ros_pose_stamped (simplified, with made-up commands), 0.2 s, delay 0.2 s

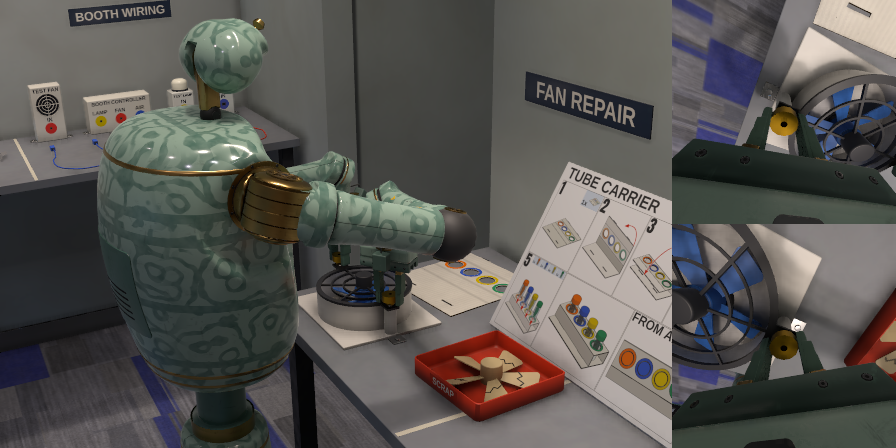R 385 -20 89, 0 0 -100, 52 -86 1, 34. L 405 226 90, 0 -1 -100, 12 -99 1, 33. Base. Camera -536 -1469 911, 45 82 -36, 87 -50 -4
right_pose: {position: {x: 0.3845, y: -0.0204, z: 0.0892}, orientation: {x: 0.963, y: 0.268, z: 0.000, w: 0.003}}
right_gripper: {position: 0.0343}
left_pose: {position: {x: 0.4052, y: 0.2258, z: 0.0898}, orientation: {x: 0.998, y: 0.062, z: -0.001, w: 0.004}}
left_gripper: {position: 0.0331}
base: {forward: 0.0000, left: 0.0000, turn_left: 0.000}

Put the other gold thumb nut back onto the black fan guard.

right_pose: {position: {x: 0.3858, y: -0.0190, z: 0.0897}, orientation: {x: 0.981, y: -0.193, z: -0.005, w: -0.001}}
right_gripper: {position: 0.0249}
left_pose: {position: {x: 0.4057, y: 0.2257, z: 0.0894}, orientation: {x: 0.920, y: -0.392, z: 0.000, w: -0.002}}
left_gripper: {position: 0.0239}
base: {forward: 0.0002, left: 0.0001, turn_left: 0.000}
